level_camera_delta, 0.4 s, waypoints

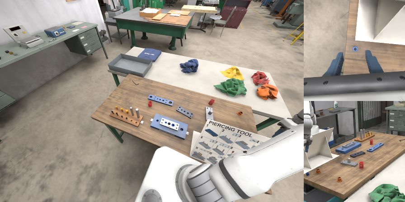R 726 576 189, -7 96 -29, -98 -1 20, 48. Base. Camera 767, 0 79 62, 100 0 0

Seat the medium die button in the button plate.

R500650505503522499500 B500500500
